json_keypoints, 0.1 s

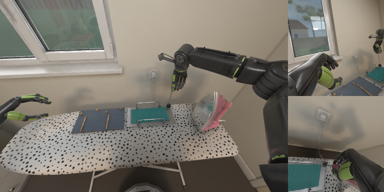R 571 -227 1040, -28 15 -95, 83 -46 -31, 6, tips 14 38 124, 21 66 125, 4 52 123, -13 56 122, -28 57 109. L 426 373 1096, 37 -68 -63, -79 14 -60, 36, tips 15 -22 124, 21 -73 126, 4 -72 125, -13 -73 121, -28 -75 109. Base. Head -6 43. Camera 104 -8 1432, 73 -7 -68, -10 -100 0
{"right": {"points": [603.9, -244.4, 1153.9, 559.9, -220.7, 1044.1, 581.4, -232.6, 1035.9], "thumb": [14.4, 38.1, 123.5], "index": [21.3, 66.3, 125.2], "middle": [3.8, 51.8, 123.5], "ring": [-12.8, 55.7, 122.0], "little": [-27.8, 57.4, 108.9]}, "left": {"points": [381.7, 454.1, 1172.4, 404.2, 376.4, 1079.5, 448.0, 368.9, 1113.1], "thumb": [14.9, -21.6, 124.1], "index": [20.7, -72.5, 125.6], "middle": [3.8, -72.2, 125.3], "ring": [-12.8, -73.1, 121.1], "little": [-27.7, -74.7, 108.8]}, "base": [0.0, 0.0, 0.000], "head": [-0.098, 0.750]}

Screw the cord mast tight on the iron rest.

{"right": {"points": [591.6, -255.6, 1154.2, 566.7, -216.3, 1043.1, 576.4, -232.7, 1036.9], "thumb": [18.1, 48.6, 119.9], "index": [20.8, 59.3, 123.3], "middle": [3.9, 51.9, 123.6], "ring": [-12.8, 55.8, 122.0]}, "left": {"points": [381.9, 454.8, 1171.9, 404.4, 377.1, 1079.1, 448.3, 369.5, 1112.9], "thumb": [15.0, -21.5, 124.1], "index": [20.6, -71.9, 124.8], "middle": [3.8, -72.3, 125.3], "little": [-27.8, -74.8, 108.8]}, "base": [0.1, 0.0, 0.000], "head": [-0.100, 0.750]}
